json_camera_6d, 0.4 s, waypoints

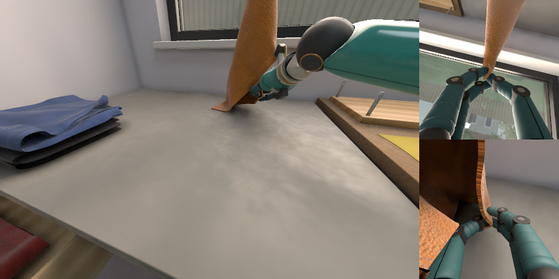R 166 -146 458, -6 1 100, 100 -5 6, 0, tips 0 -7 146, 12 4 146, -12 5 148. L 123 -490 272, 34 25 91, -94 2 35, 0, tips 0 3 144, 12 -8 148, -12 2 144. Base. Head 14 32. Camera 979, 0 -85 -52
{"right": {"position": [0.166, -0.146, 0.458], "rotation": [-0.048, -0.999, 0.008, 0.997, -0.047, 0.061], "gripper": 0.000, "thumb": [0.000, -0.007, 0.146], "index": [0.012, 0.004, 0.146], "middle": [-0.012, 0.005, 0.148]}, "left": {"position": [0.123, -0.490, 0.272], "rotation": [-0.073, 0.968, -0.241, -0.937, 0.016, 0.348], "gripper": 0.000, "thumb": [0.000, 0.003, 0.144], "index": [0.012, -0.008, 0.148], "middle": [-0.012, 0.002, 0.144]}, "base": [0.000, 0.000, 0.000], "head": [0.250, 0.550]}

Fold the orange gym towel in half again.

{"right": {"position": [0.166, -0.146, 0.457], "rotation": [-0.046, -0.999, 0.010, 0.997, -0.046, 0.060], "gripper": 0.000, "thumb": [0.000, 0.026, 0.124], "index": [0.012, -0.020, 0.132], "middle": [-0.012, -0.024, 0.131]}, "left": {"position": [0.122, -0.490, 0.272], "rotation": [-0.072, 0.968, -0.240, -0.937, 0.016, 0.348], "gripper": 0.001, "thumb": [0.000, -0.026, 0.124], "index": [0.012, 0.020, 0.132], "middle": [-0.012, 0.021, 0.133]}, "base": [0.000, 0.000, -0.001], "head": [0.252, 0.549]}
